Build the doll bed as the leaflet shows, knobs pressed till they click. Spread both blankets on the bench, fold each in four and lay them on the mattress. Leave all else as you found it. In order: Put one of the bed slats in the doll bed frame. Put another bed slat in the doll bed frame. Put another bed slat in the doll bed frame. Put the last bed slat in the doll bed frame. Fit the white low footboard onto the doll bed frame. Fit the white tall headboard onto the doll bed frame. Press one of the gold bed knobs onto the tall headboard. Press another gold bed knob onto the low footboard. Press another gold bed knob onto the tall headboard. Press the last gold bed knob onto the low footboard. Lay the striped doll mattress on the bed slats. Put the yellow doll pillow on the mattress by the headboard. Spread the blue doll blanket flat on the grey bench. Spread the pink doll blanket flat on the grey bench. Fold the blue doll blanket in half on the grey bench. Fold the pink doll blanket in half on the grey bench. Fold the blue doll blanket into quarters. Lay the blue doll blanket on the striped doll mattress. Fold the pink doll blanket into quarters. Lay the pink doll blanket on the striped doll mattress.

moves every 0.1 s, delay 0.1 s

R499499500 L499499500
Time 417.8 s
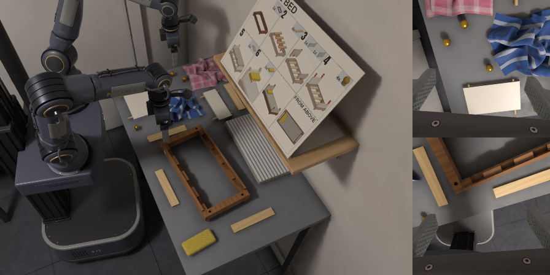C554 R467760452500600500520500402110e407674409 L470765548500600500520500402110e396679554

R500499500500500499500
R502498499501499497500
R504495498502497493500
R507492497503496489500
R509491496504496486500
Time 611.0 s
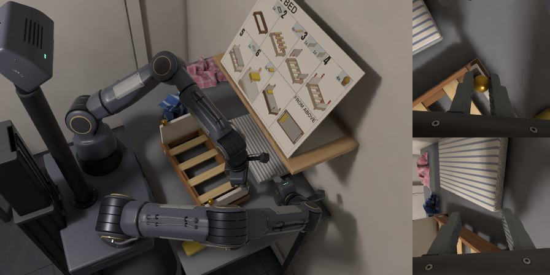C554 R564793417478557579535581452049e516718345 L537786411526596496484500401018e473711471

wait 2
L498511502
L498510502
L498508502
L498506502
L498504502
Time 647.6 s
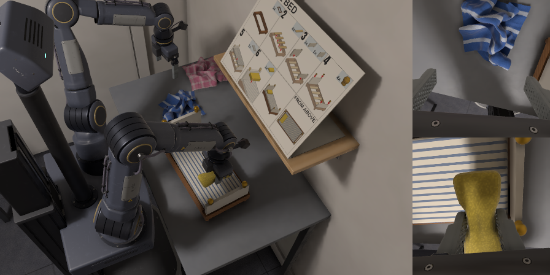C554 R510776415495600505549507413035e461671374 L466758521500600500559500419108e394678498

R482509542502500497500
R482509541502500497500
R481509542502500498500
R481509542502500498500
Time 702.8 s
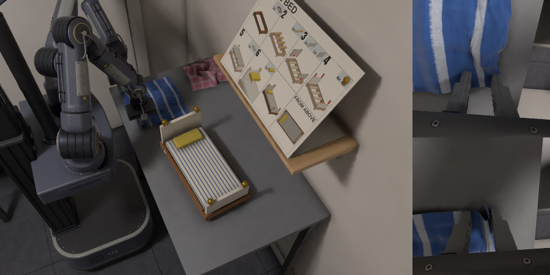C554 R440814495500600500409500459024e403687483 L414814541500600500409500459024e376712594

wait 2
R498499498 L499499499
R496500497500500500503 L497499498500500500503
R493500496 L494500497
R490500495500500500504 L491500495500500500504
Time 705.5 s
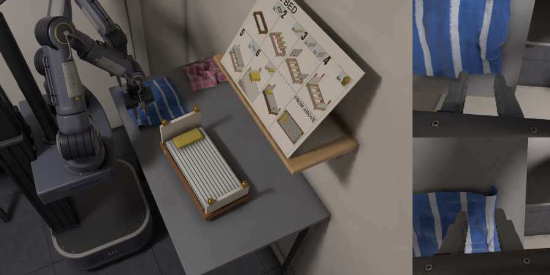C554 R437803499500600500409500459033e393684478 L416804542500600500409500459031e372705591

R489516510500500500500 L498516497
R491516507 L498515497
R494514504 L499512498e509513506
R497512502e502508509 L499510498
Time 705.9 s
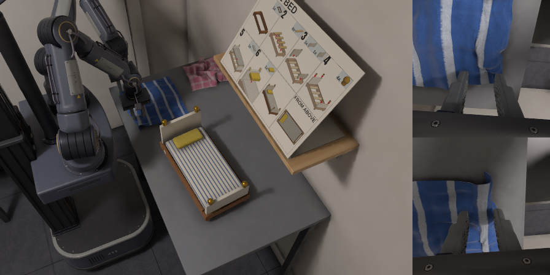C554 R433809503500600499409500459030e393687483 L416811541500600499409500459031e376710593

R499511500 L499509499
R499509499 L500507499
R499508499 L500505499
R500506499 L500504499
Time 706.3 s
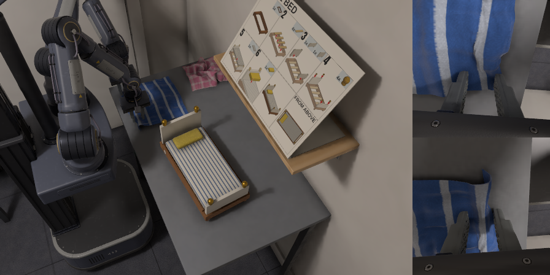C554 R433814503500600500409500459030e394689486 L415814541500600499409500459031e378712594

R500504499 L499503499
L500502499501500500497
L500501499501500500508
R500502499 L500501499500500500500
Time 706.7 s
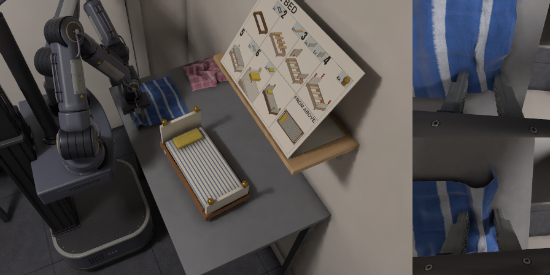C554 R433815503500600500409500459030e395690487 L416815541500600500409500459031e379713594

hold
hold
hold
hold
R499502499500500500504 L499501499500500500504
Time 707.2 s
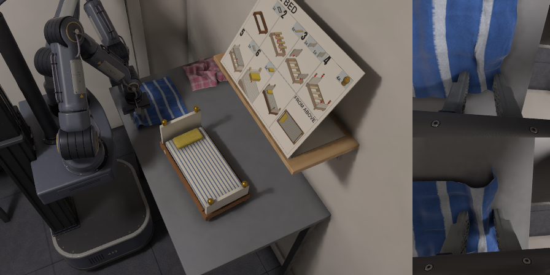C554 R433815503500600500409500459030e395690487 L416815541500600500409500459029e379713594

R499502499500500500507 L498501499500500500508
R498502498
R498502498500500500511 L498501498500500500503
R497502498
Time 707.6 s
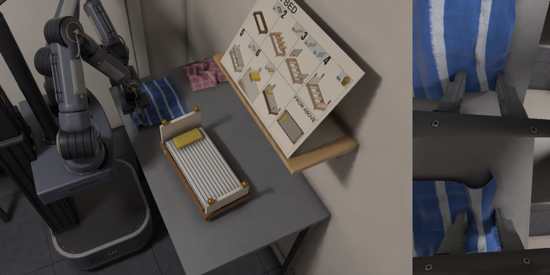C554 R433815503500600500409500459040e395690487 L415815541500600500409500459040e379713594

R498502498500500500503 L498501498500500500504
R497502498 L497501499
hold
L498501499
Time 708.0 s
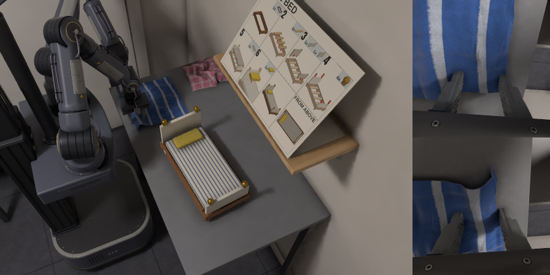C554 R432815503500600500409500459043e394690486 L415815541500600500409500459043e379713594

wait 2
R498499498 L499500499
R498496498 L499498499
R500491499 L499494499
R504485501 L499490499
R510481506 L501487502
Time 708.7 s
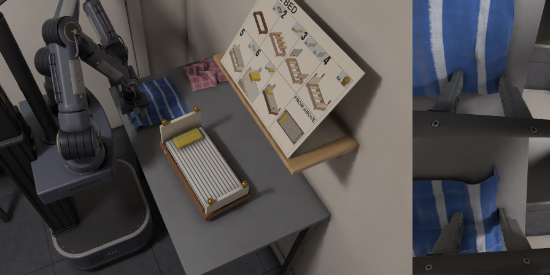C554 R432814503500600500409500459043e393689485 L415814541500600500409500459044e378712594

R517480512500500500495 L504486505500500500497
R526479517 L507484509
R532480521500500500494 L509482512
R535484524500501500500 L511482515e483492499
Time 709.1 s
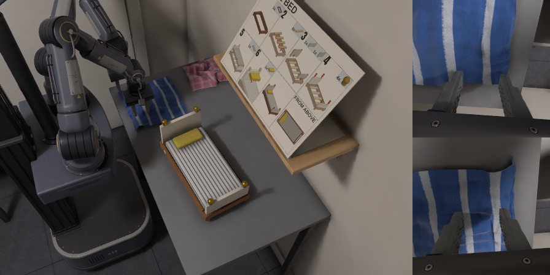C554 R440805509500600500409500459043e395688485 L416808544500600500409500459041e372706592

R537488526500502500500 L513481518500500500497
R537494528500503500500 L516483519
R537497528501503499500 L518485519
R539499529501504499500 L521487519
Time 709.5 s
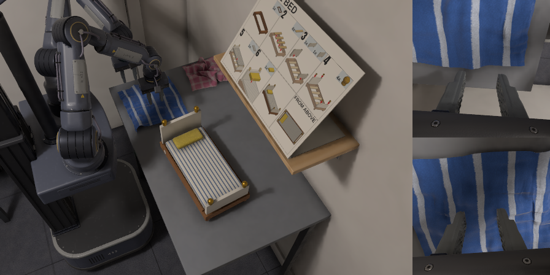C554 R453801519499600499408499461037e401692489 L421801550500600500409500459038e367704591

R538500529501504500497e525524519 L522490518
R538500529500504500500 L523493517
R538500529500504500500 L525495517501500499497e511512506
R537500528501504500500 L526496517
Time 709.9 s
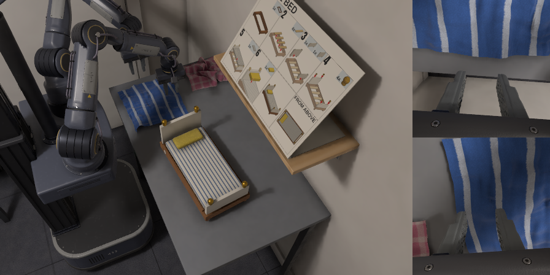C554 R471801533500600499406499467034e414705499 L432797559500600500409500459038e369707593

R536500528501503499500 L527496517
R534503526501503499500 L527496517500500500500
R529506523 L526496516
R524510518501501500500 L525496516
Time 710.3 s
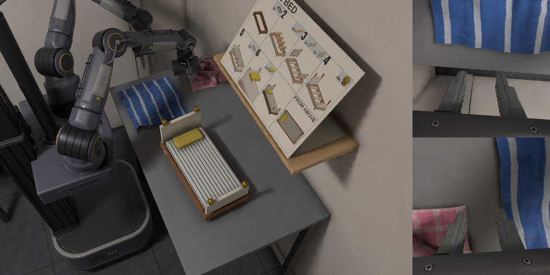C554 R486802544500600499404500471034e427717502 L443796567500600500409500459035e375711594

R520512515 L524496516
R513510510 L518497512e511510503
R507506506 L511497507e508508502
R503502502 L505498502
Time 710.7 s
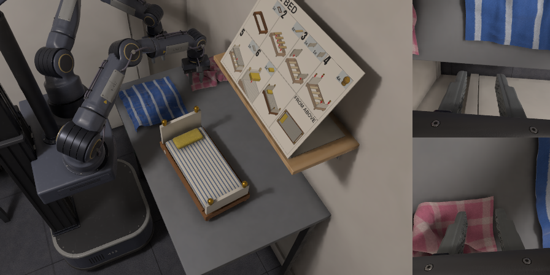C554 R493806550500600500404500472034e434725503 L451795572500600500409500459035e379713595

L501499500
hold
hold
R499501499
R500504499
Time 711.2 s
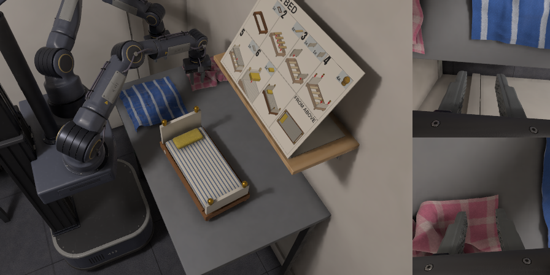C554 R494807551500600500404500472034e435726503 L452794573500600500409500459035e380714595

R500508499500501500500
R500510500
R499511500500501500500
R500511500
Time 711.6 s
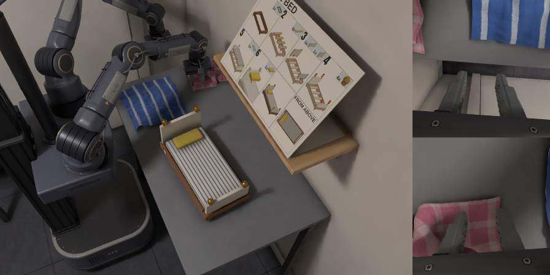C554 R494810551500600500404500472034e435728503 L452794573500600500409500459035e380714595

R500511499
R500510500
R499507499
R499504499500501500500
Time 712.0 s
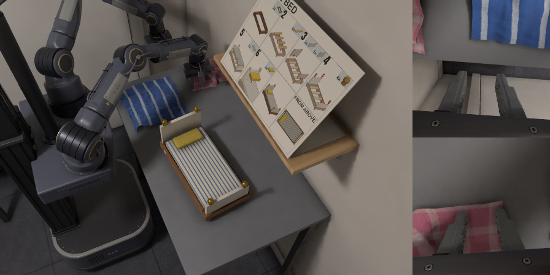C554 R494814551500600500404500473034e436731504 L452794573500600500409500459035e380714595

R499502499
R500502499500500500497
hold
hold
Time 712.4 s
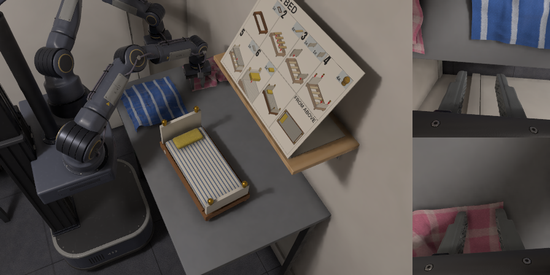C554 R494815551500600500404500473034e436732504 L452794573500600500409500459035e380714595

hold
hold
R499502498
hold
hold
R499502498500500500495
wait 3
